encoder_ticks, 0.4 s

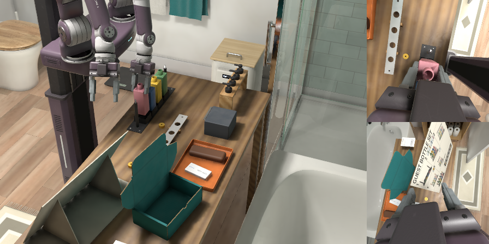R joints 28 -6 24 133 -83 22 122, 312 -398 1191, 17 -52 -84, -95 -30 0, 69. L joints -39 -4 82 91 104 15 -153, 256 -29 987, 1 -36 -93, -100 0 -1, 48. Torso joints 878. Base. Camera 1095 -1588 2145, -30 74 -60, 93 38 0
2365,1981,2326,3563,1108,2299,3436,69,1599,2006,2982,3086,3231,2224,305,48,878,0,0,2048

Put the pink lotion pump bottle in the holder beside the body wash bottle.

2366,1980,2326,3563,1107,2299,3436,69,1613,2041,3050,3000,3241,2237,270,35,878,0,0,2048
